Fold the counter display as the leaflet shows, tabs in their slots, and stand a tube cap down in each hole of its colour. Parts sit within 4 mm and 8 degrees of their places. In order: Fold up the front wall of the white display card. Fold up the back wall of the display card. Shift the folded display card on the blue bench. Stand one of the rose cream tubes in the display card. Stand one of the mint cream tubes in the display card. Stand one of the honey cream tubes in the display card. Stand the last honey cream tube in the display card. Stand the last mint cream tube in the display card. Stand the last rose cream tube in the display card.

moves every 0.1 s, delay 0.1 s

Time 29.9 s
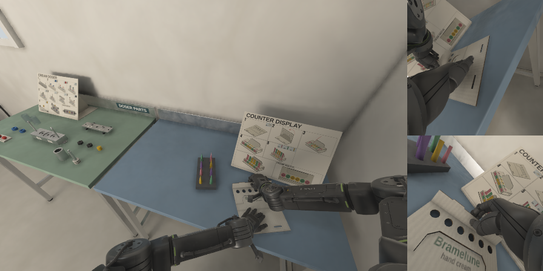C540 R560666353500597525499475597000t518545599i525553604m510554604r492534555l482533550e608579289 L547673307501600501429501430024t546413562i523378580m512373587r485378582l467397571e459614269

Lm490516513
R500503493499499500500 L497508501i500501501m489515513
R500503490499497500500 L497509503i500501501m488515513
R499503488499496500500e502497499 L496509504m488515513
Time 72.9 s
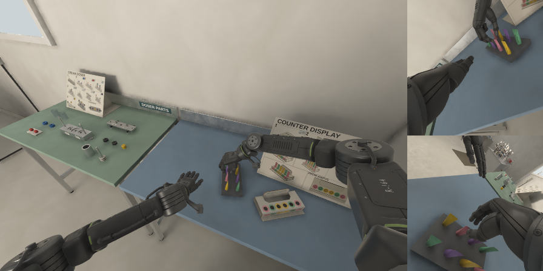C540 R529648360500600500401500511015t513525604i520552606m506553605r492534555l482533550e591570307 L488643330502600509478509403025t546413562i523379581m504371586r485378582l467397571e415606267

R499522500t500504500i500494500m500495500
R500514499t500504500i500494500m500495500
Rt500505500i500494500m500495500
Rt500501500m500495500
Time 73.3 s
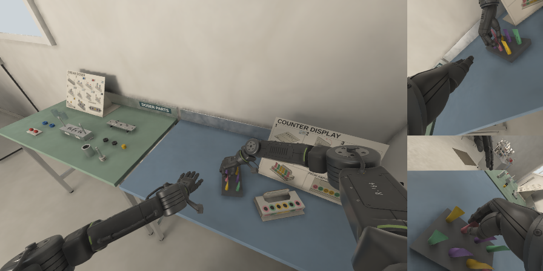C540 R529655361500600500401500511005t513529605i520546606m506548605r492534555l482533550e589575307 L488643330502600509478509403025t546413562i523379581m504371586r485378582l467397571e415606267

R499498499t500504499i499497499m499498499
R499488499t501510496i498495497m499497497r500500498l500500499
R500474499t502516494i498495497m499496497l500500498e506483502
R500456499i499496497m500495497r500500497l501500498
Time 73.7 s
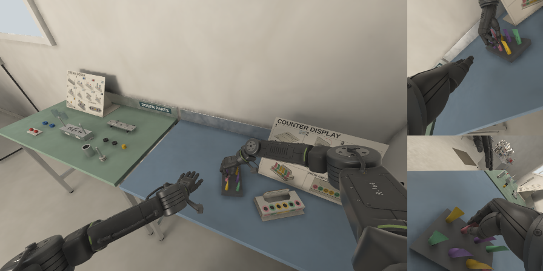C540 R529654361500600500401500511003t512529605i520543606m505546605r492534554l482533549e589575307 L488643330502600509478509403025t546413562i523379581m504371586r485378582l467397571e415606267

R502443498t503517495i499495498m500493498l501500498
R509439494499505498500t503515495i498493497r500500498l501500498
R519442489497511497500m499492497r500500498l500500498
R534456484496520496500e534466477
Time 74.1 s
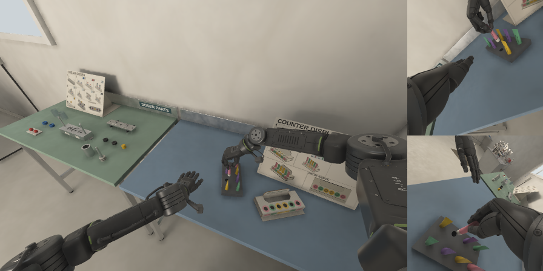C540 R531636360501600500401501514001t513532604i520545606m506547606r492534552l483533547e595565306 L488643330502600509478509403025t546413562i523379581m504371586r485378582l467397571e415606267

R545471479494526495500i498491496r500500498l500500498e537472470
R553485476494530494500
R555494475493532493500r500500498l500501498
R556500475493532493500
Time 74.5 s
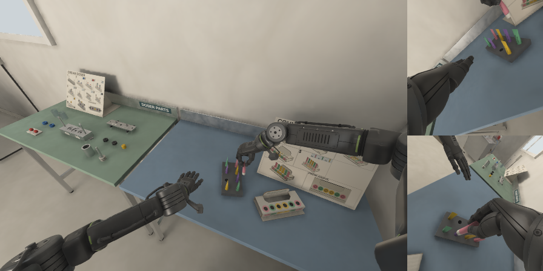C540 R546627354506600493409508541001t513531604i520544606m505546606r492533550l482533545e607555297 L488643330502600509478509403025t546413562i523379581m504371586r485378582l467397571e415606267

R556505475493532493500
R556509475493532493500r500501499l500501499
R556512475493532493500
R556515475493532493500
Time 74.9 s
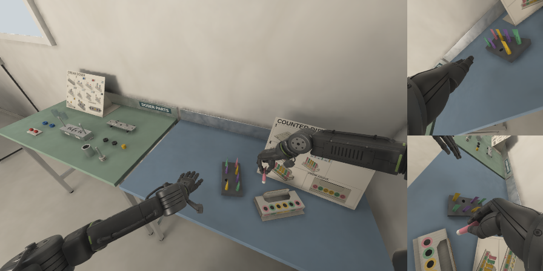C540 R564629346509598483431518570001t513531604i521544606m505546606r492534548l482534543e617554283 L488643330502600509478509403025t546413562i523379581m504371586r485378582l467397571e415606267

R556519475494532493500
R556523475494532493500t501514495r499501499
R555527477494531493500
R552529481494527494500
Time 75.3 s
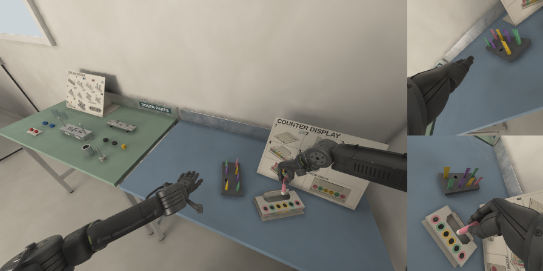C540 R583635338507596473461528588001t512531604i521544606m505546606r492535548l482535543e623556271 L488643330502600509478509403025t546413562i523379581m504371586r485378582l467397571e415606267

R547530488495521495500
R537526495497513496500
R526520501
R515512502
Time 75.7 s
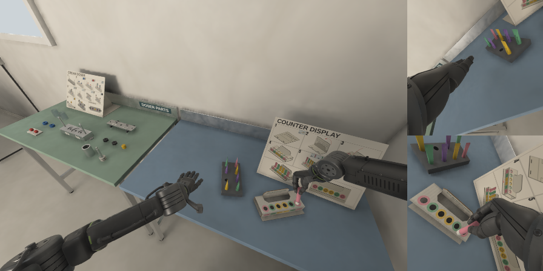C540 R598645334505594466484534593001t512531604i521544606m505546606r491535547l482535543e624558267 L488643330502600509478509403025t546413562i523379581m504371586r485378582l467397571e415606267

R508507502t501512496i498493497m500493496r500501499l500501500
Rt501509497i498494498m500494497
R501500499
R500499499t501510497m499495497
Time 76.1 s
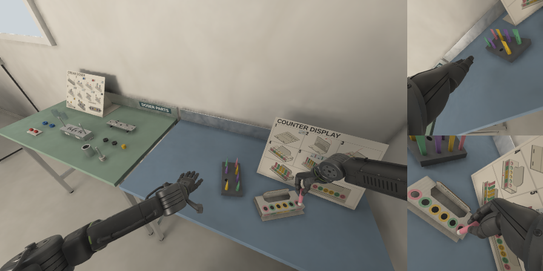C540 R601647335506594466485535593001t512531605i521544606m506546605r491536547l482535543e624558268 L488643330502600509478509403025t546413562i523379581m504371586r485378582l467397571e415606267

hold
hold
R497501501502495500500
R496502502504491500500
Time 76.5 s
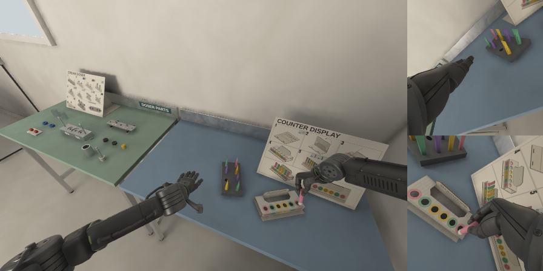C540 R601647335506594466485534593001t512531605i520544606m505545605r491536547l482536543e624558268 L488643330502600509478509403025t546413562i523379581m504371586r485378582l467397571e415606267

R496503503504491500500
R497503504
R497503504
R498503504
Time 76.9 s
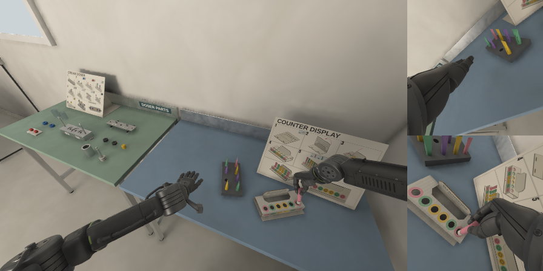C540 R600649336508595470477531592001t512531605i520544606m505545605r491536547l482536543e623558269 L488643330502600509478509403025t546413562i523379581m504371586r485378582l467397571e415606267

R498504503
R500505499502500500500
R502506492508500501500t501513496i498492497
R503505485516500502500t501511496i498493497m500496498
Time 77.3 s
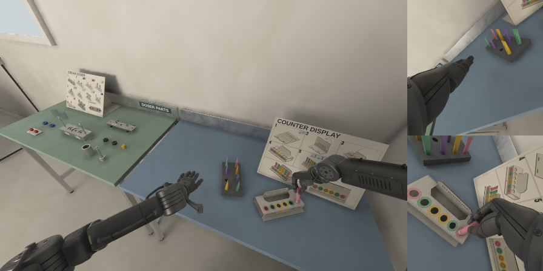C540 R600650337508595471476530592001t512531605i520544606m505546605r491536547l482536543e623558271 L488643330502600509478509403025t546413562i523379581m504371586r485378582l467397571e415606267

R503507481521501503500
R502508482523501504500
R501510486521500504500i498494498
R498509490516499504500
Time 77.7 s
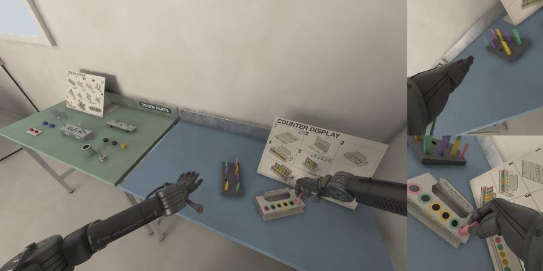C540 R601653333506600493477508597001t512531604i520544606m505546605r491536547l482536543e625559263 L488643330502600509478509403025t546413562i523379581m504371586r485378582l467397571e415606267

R497507494
R497504496504499501500
hold
hold
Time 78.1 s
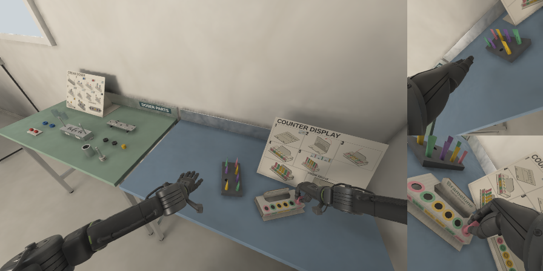C540 R601656332503600504476497597001t512531604i520544606m505546605r491536547l482536543e626559259 L488643330502600509478509403025t546413562i523379581m504371586r485378582l467397571e415606267

Rt501512496i498492497m500494498
Rt502513495
R500500499500500500500t501507498i499496498m500497499e500499504
R500501499t501500500i500501500m499500500e499498505
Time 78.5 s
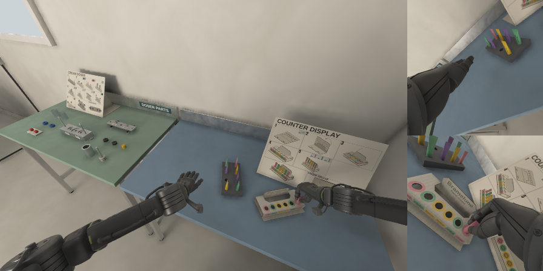C540 R601656332503600504476497597001t512531604i520544606m505546605r491536547l482536543e626559259 L488643330502600509478509403025t546413562i523379581m504371586r485378582l467397571e415606267

Rt500499500m500501500e500499506
R500501499t500498500i500502500m500502500
Rt500498500i500502500m500502500
Rt500497500i500503500m500503500
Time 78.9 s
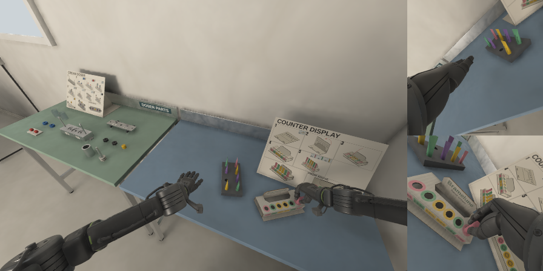C540 R601656332503600504476497597005t512529605i520546606m505548605r491536547l482536543e626559260 L488643330502600509478509403025t546413562i523379581m504371586r485378582l467397571e415606267

R499491499t500492500i500511500m500509500r500499503l500498502
R499477499i500511500l500499502
R494463501t501495500r500498506l501498505
R485454506500499500500r500499503l500499502
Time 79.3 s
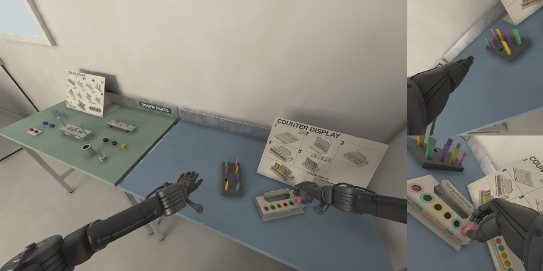C540 R601653332503600504476497597021t512522605i520556606m505556605r491535549l481534545e626558258 L488643330502600509478509403025t546413562i523379581m504371586r485378582l467397571e415606267

R471458511500493500500l501498503
R458470514499482500500r500500502l501499502
R450484514499473500500
R448493513498467500500
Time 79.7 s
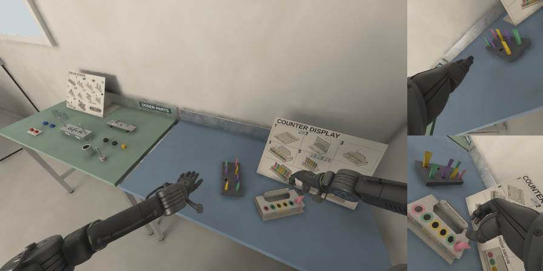C540 R591640336503600504466497594024t513521605i520558606m505557605r492534553l482532548e627555256 L488643331502600509478509403025t546413562i523379581m504371586r485378582l467397571e415606268

R449498512499465500500r500500502l500500501
R450499510499464500500
R450499510499464501500
R451499510499463501500r500500501l500501501
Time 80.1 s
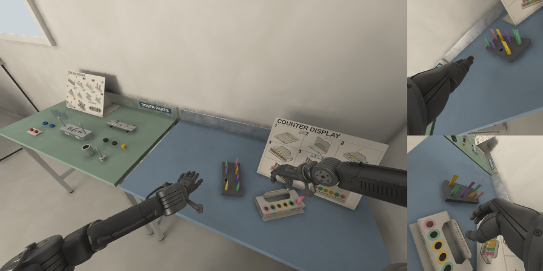C540 R575640340502600503433499574024t513521605i520558606m505557605r492534555l482532549e624558266 L488643330502600509478509403025t546413562i523379581m504371586r485378582l467397571e415606267

R451499510499463501500
R450499510499463500500
R448500510499464500500
R446504511499466500500
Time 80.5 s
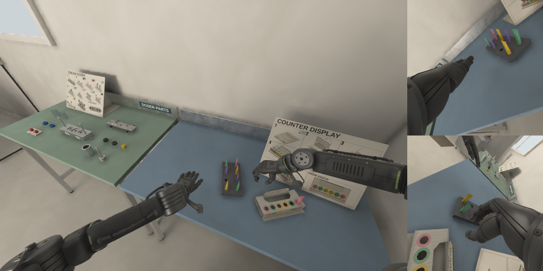C540 R559640344501600501409500540024t513521605i520558606m505557605r492534556l482533550e619562279 L488643330502600509478509403025t546413562i523379581m504371586r485378582l467397571e415606267

R448509510499472501500
R456514508499482500500
R469514505
R482510502
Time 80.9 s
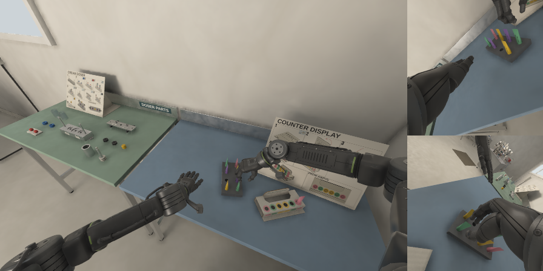C540 R544643347500600500401500512024t513521605i520558606m505557605r492534556l482533550e609569292 L488643330502600509478509403025t546413562i523379581m504371586r485378582l467397571e415606267

R491504500
hold
hold
hold
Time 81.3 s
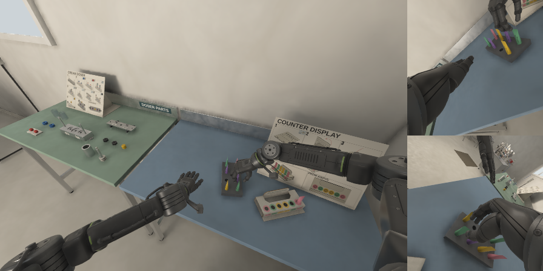C540 R540645348500600500401500511024t513521605i520558606m505557605r492534556l482533550e606571295 L488643330502600509478509403025t546413562i523379581m504371586r485378582l467397571e415606267

R499506499t500503500i500495500m500497500e497501503
R499513499t500505500i500493500m500495500e495504504
R499520499t500505500i500493500m500495500e493509504
R498523499t500505500i500493500m500494500e492511504
R498522498t500505500i500493500m500494500e492511504
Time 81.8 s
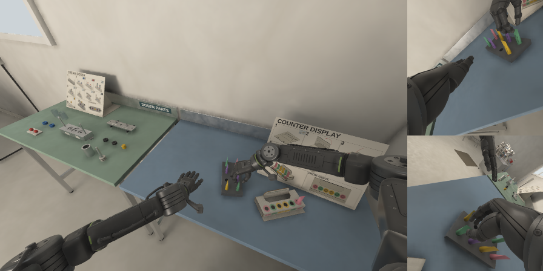C540 R540648348500600500401500511015t513525605i520552606m505553606r492534556l482533550e605571296 L488643330502600509478509403025t546413562i523379581m504371586r485378582l467397571e415606267

R498519498t500505500i500493499m500494500e493509503
Rt500505500i500493499m500494500
R499506498t500505500m500494500
Rt500504498i499498499m500498498
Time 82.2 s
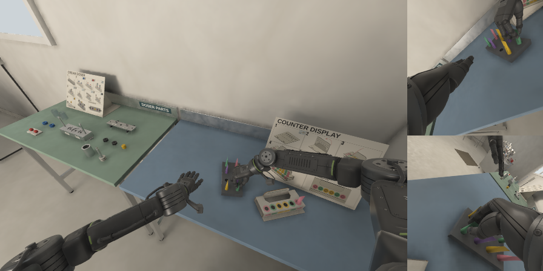C540 R540655348500600500401500511004t513529605i520545606m505547606r492534556l482533550e602575297 L488643330502600509478509403025t546413562i523379581m504371586r485378582l467397571e415606267

R500498499t501510496i499496498m500497497r500500498l500500498
R500486499t502515494i498495497m500495496
R501470499500501500500r500500497l501500498
R507454497499506499500i498493497m499494497l501500498
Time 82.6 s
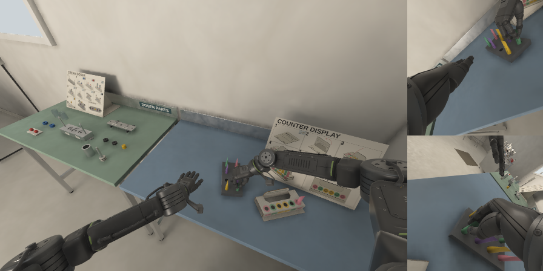C540 R540655348501600500401501511002t513530604i520544605m505546605r492534554l482533549e603574297 L488643330502600509478509403025t546413562i523379581m504371586r485378582l467397571e415606267

R516448493498512497500t501509497i499495498m499496498r500500498
R527454489496521496500t501510497i499494498m499495498r500500498l500500498
R537465486494528494500t501511497r500500498l500500498
R543477485493533493500t501513495i498493497m500494497r500500498
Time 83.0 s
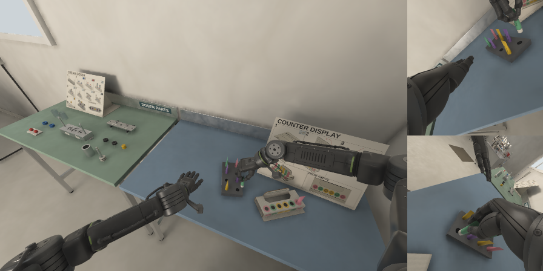C540 R545640346503600498403503522002t513531604i520544605m505546605r492534552l482533547e610566292 L488643330502600509478509403025t546413562i523379581m504371586r485378582l467397571e415606267

R545485485493534493500r500500498l500500498
R545493485493535492500r500500498
R545497485493535492500t501512496r500501498l500501498
R545502485493535492500
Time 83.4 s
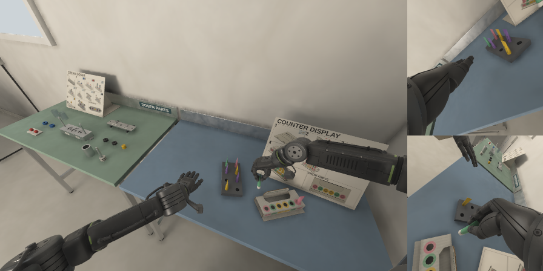C540 R559634341508599488418513556001t513532604i520544605m505546605r492534549l482533545e618561281 L488643330502600509478509403025t546413562i523379581m504371586r485378582l467397571e415606267

R546506485493535492500t501510497i498494498m500495498r500501499
R546511485493535493500t501508497i498495498m500496498r500501499l500501499
R547516485493535493500
R548522488493533493500t501510497i498494498m500495498
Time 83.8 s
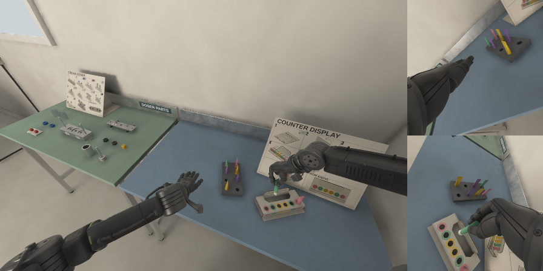C540 R574636337509597477447525581001t513531604i520544605m505546605r492535548l482534543e622559272 L488643330502600509478509403025t546413562i523379581m504371586r485378582l467397571e415606267

R547527492494529493500t501512496r499501499
R539526497496519495500t501513495i498493497m500494497
R529521502498510497500
R517513503m499494497
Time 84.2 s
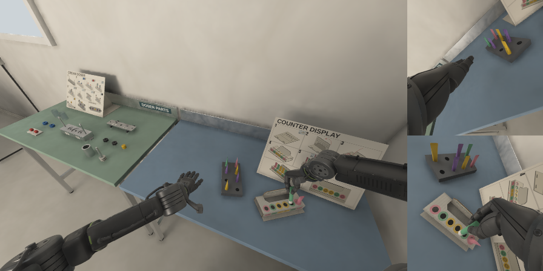C540 R590644333506594467479534592001t513531604i520544605m506546605r491536547l482535543e623559269 L488643330502600509478509403025t546413562i523379581m504371586r485378582l467397571e415606267

R509507502t501510497i499494498m499495498
R503503501t501509497i499495498m499496498
hold
Ri499495498
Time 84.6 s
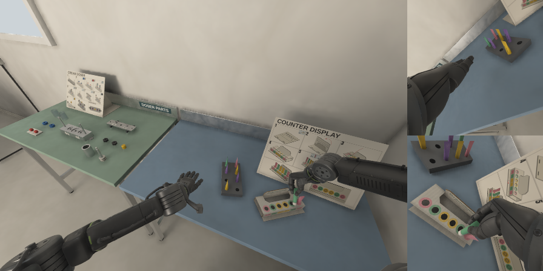C540 R594647334506594466482534592001t513531604i520544605m505546605r491536547l482535543e623559269 L488643330502600509478509403025t546413562i523379581m504371586r485378582l467397571e415606267

Rt501509497
hold
hold
R498500499501495502500
R497501499501490503500
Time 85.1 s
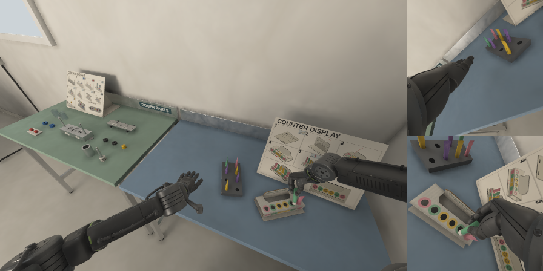C540 R594648335507594466482534592001t513531604i520544605m505546605r491536547l482535543e623559270 L488643330502600509478509403025t546413562i523379581m504371586r485378582l467397571e415606267

R497502499501487505500
R496502499501486505500
R497502501501490504500
R497502503
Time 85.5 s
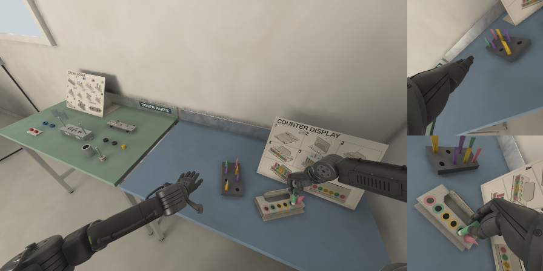C540 R594649335506595468467532589001t513531604i520544605m505546605r491536547l482535543e623560270 L488643330502600509478509403025t546413562i523379581m504371586r485378582l467397571e415606267

R498503504
R498503504
R498503502
R499504499502500500500
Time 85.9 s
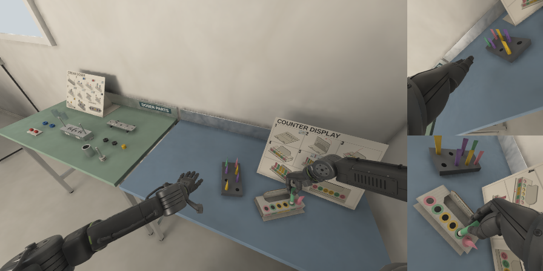C540 R593650336506595469464531588001t513531604i520544605m505546605r491536547l482535543e622560271 L488643330502600509478509403025t546413562i523379581m504371586r485378582l467397571e415606267

R501505492508500501500
R503506485515500503500
R504507482521500504500
R504509483523500504500
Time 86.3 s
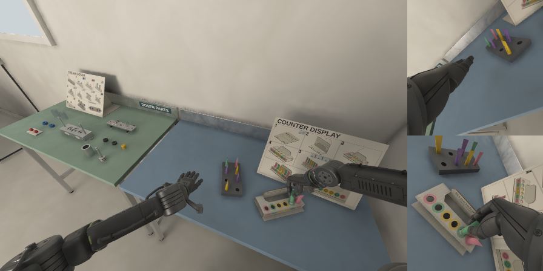C540 R594652334505597478464522591001t513531604i520544605m505546605r491536547l482535543e623560269 L488643330502600509478509403025t546413562i523379581m504371586r485378582l467397571e415606267

R502510487521500504500
R499510490516499504500
R497507493
R496504495504499502500
